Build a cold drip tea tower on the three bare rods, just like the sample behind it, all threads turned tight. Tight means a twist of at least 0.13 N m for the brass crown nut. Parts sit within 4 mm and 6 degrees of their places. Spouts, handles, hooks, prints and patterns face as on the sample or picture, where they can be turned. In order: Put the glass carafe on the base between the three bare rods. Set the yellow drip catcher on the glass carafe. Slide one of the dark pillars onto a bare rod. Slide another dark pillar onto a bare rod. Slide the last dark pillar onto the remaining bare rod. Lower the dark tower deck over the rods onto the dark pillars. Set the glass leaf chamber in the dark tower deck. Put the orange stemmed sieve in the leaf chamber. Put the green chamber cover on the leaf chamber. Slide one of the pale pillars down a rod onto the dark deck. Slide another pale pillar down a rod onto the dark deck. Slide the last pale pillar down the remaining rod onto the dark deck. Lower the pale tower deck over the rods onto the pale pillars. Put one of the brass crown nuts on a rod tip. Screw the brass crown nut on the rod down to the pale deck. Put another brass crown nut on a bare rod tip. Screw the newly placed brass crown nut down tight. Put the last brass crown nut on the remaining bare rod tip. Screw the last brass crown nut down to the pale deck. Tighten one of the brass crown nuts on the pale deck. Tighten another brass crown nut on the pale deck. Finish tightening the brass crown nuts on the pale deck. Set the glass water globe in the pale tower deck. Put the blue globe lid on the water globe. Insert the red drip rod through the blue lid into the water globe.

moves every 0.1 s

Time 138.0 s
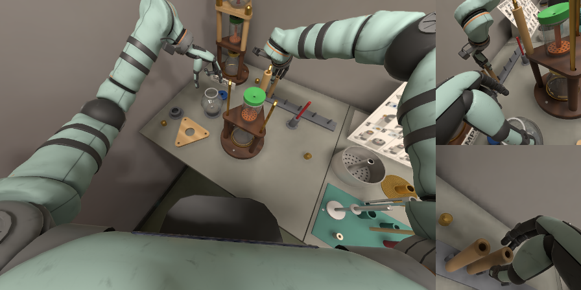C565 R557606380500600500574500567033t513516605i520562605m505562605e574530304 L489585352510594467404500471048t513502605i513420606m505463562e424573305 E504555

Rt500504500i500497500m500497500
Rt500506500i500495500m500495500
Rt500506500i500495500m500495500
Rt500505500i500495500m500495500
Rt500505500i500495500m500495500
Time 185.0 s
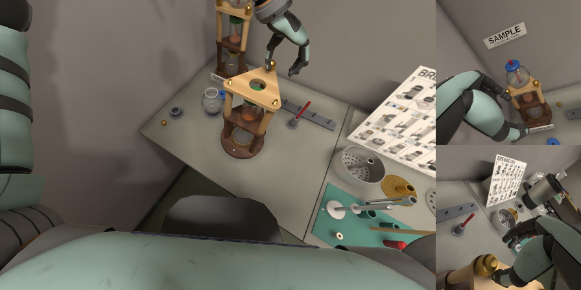C565 R534558333500600500595500468043t507512604i520568606m506569606e565496293 L488515373533594492477500403027t512488604i512433605m505463563e425515308 E504555

R501499513500498500500t504493501
R507499511500497500500t506497501
R512499507500497500500t506500501
R514498502500498500500t506503500
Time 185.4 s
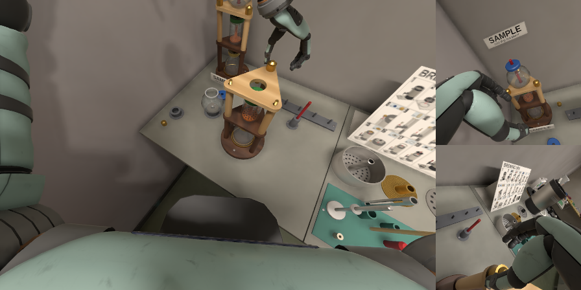C565 R537558337500600500596500471052t512504604i520568606m506569606e564496293 L488515373533594492477500403027t512488604i512433605m505463563e425514308 E504555

R514499495501498500500t504505500
R511499490501497500500t501507500
R507498486t499509500
R501498485500498500500t495512500e508501499
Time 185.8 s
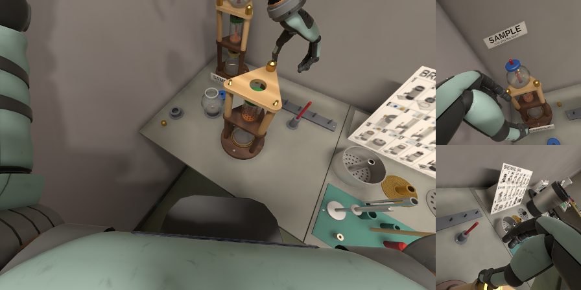C565 R541558334500600501597500474050t524505604i520568606m506569606e569495290 L488515373533594492477500403027t512488604i512433605m505463563e425514307 E504555

R495499485499497500500t493511500
R490499487499497500500t487511500
R487499491500496500500t481510500
R486499496499496500500t477507500
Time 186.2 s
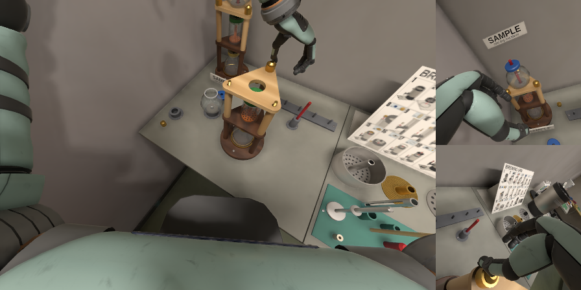C565 R537558332500600501597501477038t531518603i520568606m506569606e568495290 L488516372533594492477500403027t512488604i512433605m505463563e424514306 E504555

R487499501499496500500t474502500
R491499504500495500500t472496501
R496499506500495500500t472491501
R502499505499496499500t473486500
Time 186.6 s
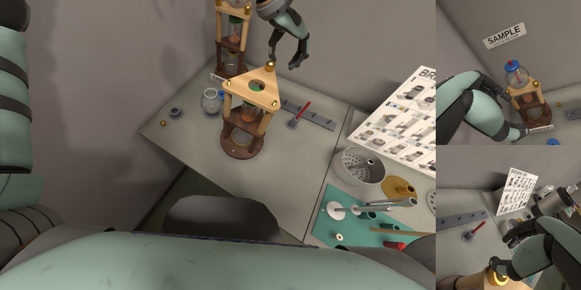C565 R536558337499600501598501481032t518524603i520568606m506569606e565496292 L488515372533594492477500403027t512488604i512433605m505463563e424514307 E504555

R507499502499496499500t475484499
R509500497500496500500t478484498
R509499491500496500500t480486497
R507499486500496500500t481489496
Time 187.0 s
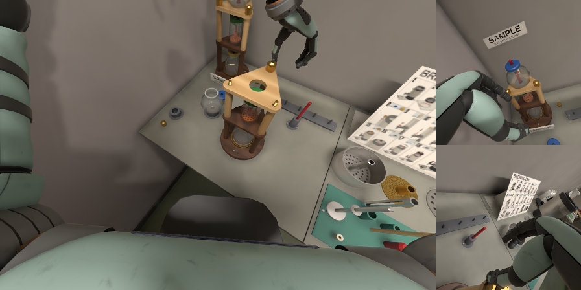C565 R540558338500600501599500484046t512510605i520568606m506569606e568495290 L488516372533594492477500403027t512488604i512433605m505463563e425514307 E504555

R502499482500496500500t481493496
R496498480499496500500t479498496
R491498480499495500500t475501496
R486499483499494500500t472501496
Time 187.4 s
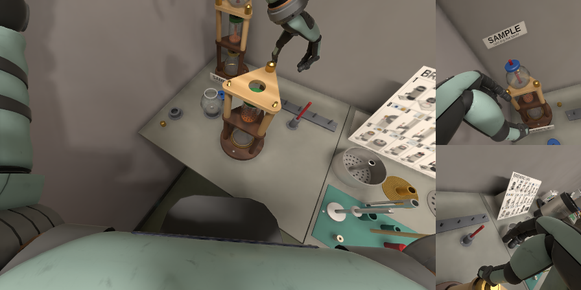C565 R540558333499600501599501487047t526509604i520568606m506569606e570494288 L488516372533594492477499403027t512488604i512433605m505463563e424514306 E504555

R482499487499494499500t466501496
R482499492499494499500t465496496
R484500497499493500500t464491497
R482500499t464485496
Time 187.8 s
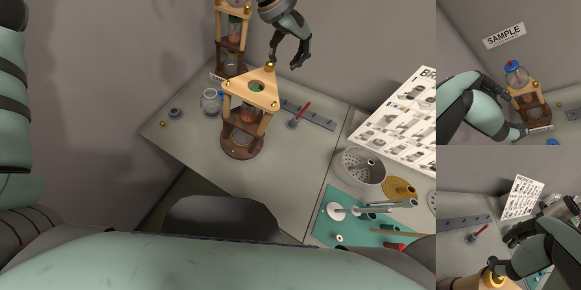C565 R535558336499600501600501491030t521525602i520568606m506569606e566494289 L488515372533594492477500403027t512488604i512433605m505463563e423514306 E504555

R478500496t465480496
R479500492t466474496
R489500493t473484493
Rt511500503
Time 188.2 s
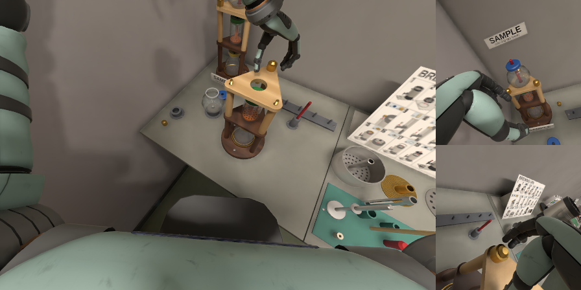C565 R531558336500600501600500494054t489502599i520568606m506569606e564495292 L488515372534594492477500403027t512488604i512433605m505463563e426514308 E504555

Rt522508505
Rt522510505
Rt512507502
Rt505503500
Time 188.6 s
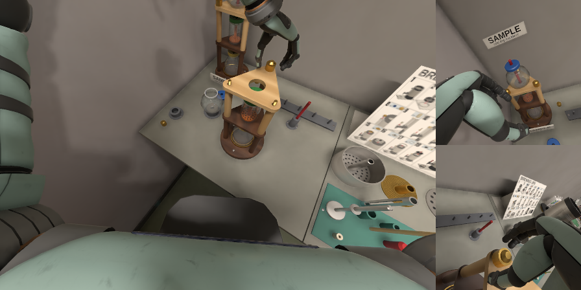C565 R530558336499600500600501494046t510509604i520568606m506569606e562495292 L488516373533594492477500403027t512488604i512433605m505463563e425515308 E504555

R500497497
R507496497
R514497499
R514498504
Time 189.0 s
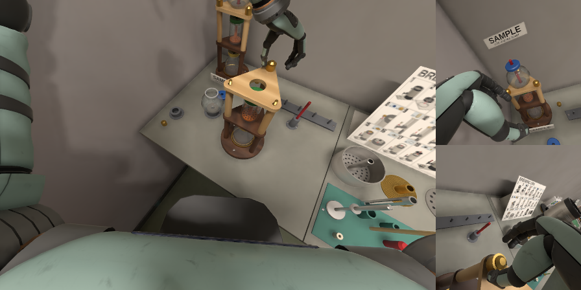C565 R533558336499600501600501494045t512510604i520568606m506569606e565495292 L488515373534594492477500403027t512488604i512433605m505463563e425515308 E504555

R511499508
R511499506
R513499502t501506501
R514499496t500507501
